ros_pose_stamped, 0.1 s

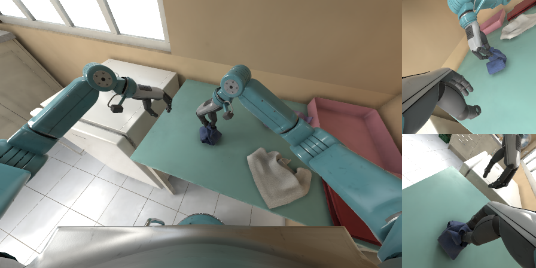R 486 -35 904, -9 -20 -98, 39 89 -22, 0, tips 13 37 125, 20 50 125, 3 50 126. L 532 158 942, 5 -10 -99, -49 87 -11, 36, tips 15 -21 124, 21 -72 125, 4 -72 125. Base. Head 0 55. Camera 147 0 1334, 57 0 -82, 0 -100 0
right_pose: {position: {x: 0.4860, y: -0.0349, z: 0.9044}, orientation: {x: -0.205, y: -0.973, z: 0.107, w: 0.023}}
right_gripper: {position: 0.0000}
right_thumb: {thumb_x: 0.0132, thumb_y: 0.0366, thumb_z: 0.1254}
right_index: {index_x: 0.0204, index_y: 0.0500, index_z: 0.1255}
right_middle: {middle_x: 0.0025, middle_y: 0.0498, middle_z: 0.1258}
left_pose: {position: {x: 0.5321, y: 0.1584, z: 0.9422}, orientation: {x: -0.254, y: 0.966, z: -0.053, w: 0.013}}
left_gripper: {position: 0.0363}
left_thumb: {thumb_x: 0.0153, thumb_y: -0.0208, thumb_z: 0.1242}
left_index: {index_x: 0.0214, index_y: -0.0719, index_z: 0.1253}
left_middle: {middle_x: 0.0037, middle_y: -0.0724, middle_z: 0.1249}
base: {forward: 0.0000, left: 0.0000, turn_left: 0.000}
head: {pan: 0.000, tilt: 0.959}

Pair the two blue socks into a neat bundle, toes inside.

right_pose: {position: {x: 0.4962, y: -0.0162, z: 0.8867}, orientation: {x: -0.172, y: -0.971, z: 0.161, w: 0.028}}
right_thumb: {thumb_x: 0.0171, thumb_y: 0.0605, thumb_z: 0.1164}
right_index: {index_x: 0.0192, index_y: 0.0346, index_z: 0.1189}
right_middle: {middle_x: 0.0048, middle_y: 0.0422, middle_z: 0.1220}
left_pose: {position: {x: 0.5320, y: 0.1584, z: 0.9423}, orientation: {x: -0.254, y: 0.966, z: -0.053, w: 0.013}}
left_gripper: {position: 0.0362}
left_thumb: {thumb_x: 0.0153, thumb_y: -0.0209, thumb_z: 0.1242}
left_index: {index_x: 0.0214, index_y: -0.0718, index_z: 0.1253}
left_middle: {middle_x: 0.0038, middle_y: -0.0727, middle_z: 0.1255}
base: {forward: -0.0001, left: 0.0000, turn_left: 0.000}
